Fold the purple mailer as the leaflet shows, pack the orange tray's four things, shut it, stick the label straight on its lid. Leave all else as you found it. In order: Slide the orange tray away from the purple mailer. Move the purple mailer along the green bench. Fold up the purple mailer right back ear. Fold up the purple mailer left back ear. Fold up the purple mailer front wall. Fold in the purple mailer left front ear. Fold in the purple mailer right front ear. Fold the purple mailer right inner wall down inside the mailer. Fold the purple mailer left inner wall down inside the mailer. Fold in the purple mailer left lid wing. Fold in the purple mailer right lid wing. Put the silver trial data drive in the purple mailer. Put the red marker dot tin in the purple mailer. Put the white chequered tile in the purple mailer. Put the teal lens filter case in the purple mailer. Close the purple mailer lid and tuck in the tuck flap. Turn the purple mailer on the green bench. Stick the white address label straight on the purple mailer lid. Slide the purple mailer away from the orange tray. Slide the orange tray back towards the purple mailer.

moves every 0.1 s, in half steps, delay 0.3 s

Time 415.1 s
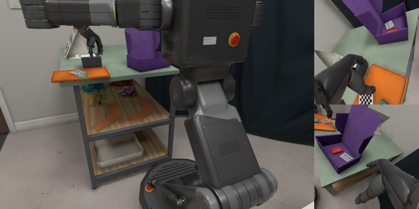C526 R542542585491598481411500545096t515488623i524604625m506607625r490540566l479539559e631498538 L411552514500600499468500405068t515494625i524411626m506411626r490460566l478461559e410501417

L456554488501520502500
L482522495
hold
L503496498
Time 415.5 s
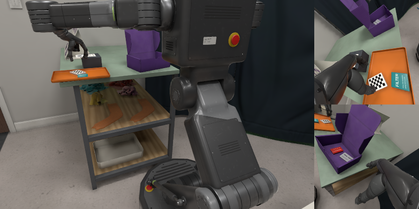C526 R542542585491598482411500545096t515488623i524604625m506607625r490540566l479539559e631498538 L393559511501600500445500417070t515496625i524411626m506411625r490460566l478461559e410504424

hold
hold
hold
hold
